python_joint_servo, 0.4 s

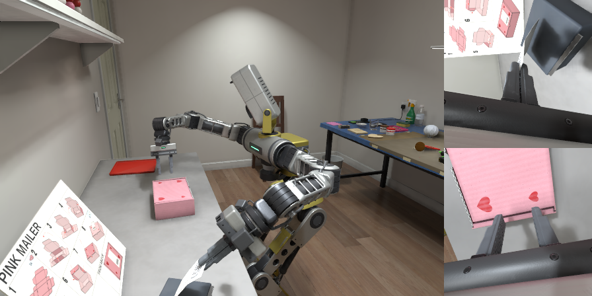R joints 108 31 -95 81 -68 85 -32, 506 -102 913, 3 24 -97, 99 -13 0, 40. L joints 120 71 -114 46 128 -56 -148, 567 618 973, 81 -11 -58, -52 34 -78, 0. Torso joints 240. Base. Camera 728 1129 1390, -36 -89 -29, -93 38 -2
right.servo_j([1.890, 0.540, -1.654, 1.412, -1.183, 1.491, -0.556])
right.gripper.move(0.040)
left.servo_j([2.091, 1.234, -1.992, 0.800, 2.231, -0.969, -2.587])
left.gripper.move(0.000)
torso.move(0.240)
base.move(0.000, 0.000, 0.000)

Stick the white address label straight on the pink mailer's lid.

left.servo_j([2.098, 1.238, -1.993, 0.816, 2.220, -0.966, -2.573])
